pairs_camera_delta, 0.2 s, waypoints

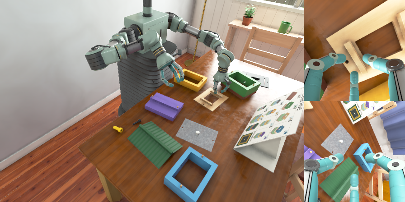R 125 -100 897, 52 85 5, -34 26 -91, 50, tips 0 -33 146, 28 17 146, -28 17 146. L 450 -73 1227, 3 78 63, -73 45 -52, 39, tips 0 27 147, 24 -14 146, -24 -14 147. Base. Camera 807, 3 -74 -68

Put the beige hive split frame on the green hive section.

R: position x=+0 y=+0 z=+0 grip=+1 thumb thumb_x=+0 thumb_y=-1 thumb_z=+0 index index_x=+1 index_y=+0 index_z=+1 middle middle_x=-1 middle_y=+0 middle_z=+1 | L: position x=+0 y=+12 z=+12 rotation rx=+0.1 ry=-0.1 rz=+0.1 grip=+1 thumb thumb_x=+0 thumb_y=+0 thumb_z=+0 index index_x=+0 index_y=+0 index_z=+0 middle middle_x=+0 middle_y=-1 middle_z=+0 | base forward=+0 left=+0 turn_left=+0.0
